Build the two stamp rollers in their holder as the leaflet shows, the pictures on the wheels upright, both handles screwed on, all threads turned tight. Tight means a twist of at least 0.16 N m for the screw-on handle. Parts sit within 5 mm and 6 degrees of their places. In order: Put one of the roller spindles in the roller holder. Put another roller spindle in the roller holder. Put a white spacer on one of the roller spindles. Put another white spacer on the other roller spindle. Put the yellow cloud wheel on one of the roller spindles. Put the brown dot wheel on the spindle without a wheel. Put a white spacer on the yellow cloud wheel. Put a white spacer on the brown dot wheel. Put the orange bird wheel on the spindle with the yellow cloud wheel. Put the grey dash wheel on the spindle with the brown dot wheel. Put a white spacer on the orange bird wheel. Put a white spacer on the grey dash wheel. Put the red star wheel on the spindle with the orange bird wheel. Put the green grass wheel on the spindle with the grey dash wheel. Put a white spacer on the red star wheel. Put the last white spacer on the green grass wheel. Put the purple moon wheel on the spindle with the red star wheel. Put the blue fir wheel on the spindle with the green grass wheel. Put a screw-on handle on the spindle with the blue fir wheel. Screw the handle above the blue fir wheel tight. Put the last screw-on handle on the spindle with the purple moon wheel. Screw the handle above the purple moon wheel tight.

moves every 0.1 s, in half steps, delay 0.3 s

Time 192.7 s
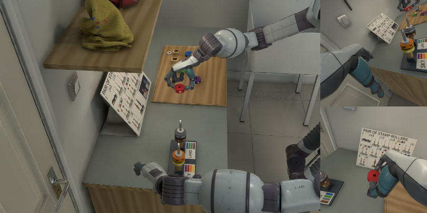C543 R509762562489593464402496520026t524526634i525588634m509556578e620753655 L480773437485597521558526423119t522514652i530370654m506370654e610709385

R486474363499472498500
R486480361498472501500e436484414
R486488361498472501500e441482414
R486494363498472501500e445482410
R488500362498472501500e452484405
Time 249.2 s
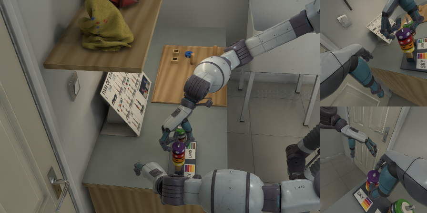C543 R505765475509593463407495463034t522520639i523596641m509554592e582741602 L480773437485597521558526423119t522514652i530370654m506370654e610709385

R513480631500516500500e530506604
R517500640499518498500e542512612
R520514643501520497500e553516612
R521518641501520497500e560516607
R521516639501520497500e565510605
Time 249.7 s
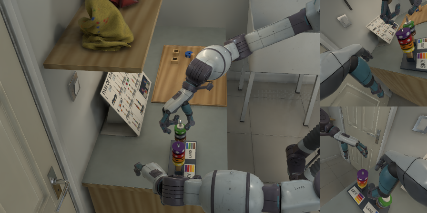C543 R506754493506593463405494470034t523520639i523596641m509555592e585740617 L480773437485597521558526423119t522514652i530370654m506370654e610709385

R520516641502520499500e569506604
R520516643502520499500e572502600
R520518643499520498500e575498599
R518516642499520498500e578490593
R518518642501520497500e581486590
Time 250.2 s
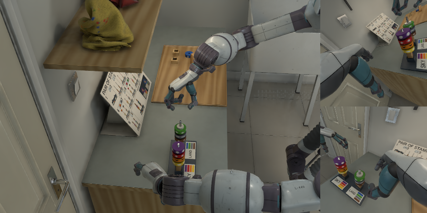C543 R510757529500593462401494488034t523520639i523596641m509555592e600743644 L480773437485597521558526423119t522514652i530370654m506370654e610709385

R519516639502520499500e583480585
R521516641502520499500e586478581
R521514641500520500500e586472577
R521516641499520498500e584468573
R519516639499520498500e584462567
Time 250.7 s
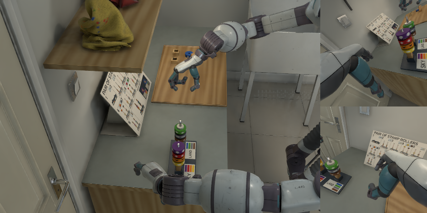C543 R515762565493592463400495505034t523520639i523596641m509555592e620741668 L480773437485597521558526423119t522514652i530370654m506370654e610709385

R519516639502520499500e582458563
R519514639502520499500e580452558
R519518639502522499500e579450554
R519514639500522500500
R519516639500520500500
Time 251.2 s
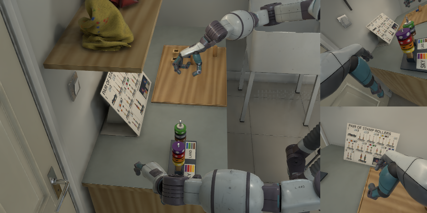C543 R520765601487592464403495523034t523520639i523596641m509555592e642732686 L480772437484597521558526423119t522514652i530370654m506370654e610709385

R519518639500520500500
R519520639500520500500
R520526637500522500500
R520530637502522499500e549448523
R519536635502522499500e541452520
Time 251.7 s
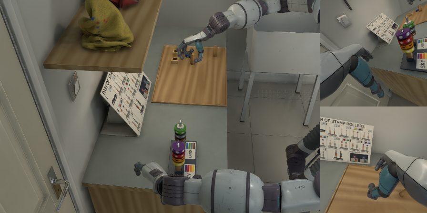C543 R524769636481592467409495540034t523520639i523596641m509555592e662719698 L480773437485597521558526423119t522514652i530370654m506370654e610709385

R519542635502520499500
R519552631500520500500
R517550629500522500500
R516554623500522500500
R515556609502518499500
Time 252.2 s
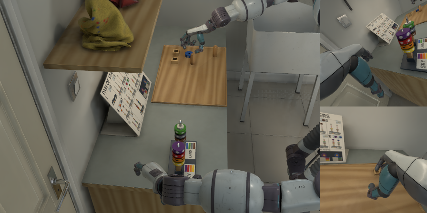C543 R529778671476593471417496556034t523520639i523596641m509555592e674707704 L480773437485597521558526423119t522514652i530370654m506370654e610709385

R510546582503514501500
R507530553503510501500
R504514524
hold
hold
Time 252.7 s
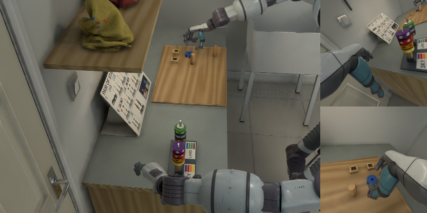C543 R533790701471593475427496569034t523520639i523596641m509555592e677706704 L480773437485597521558526423119t522514652i530370654m506370654e610709385

hold
hold
hold
hold
R489518494
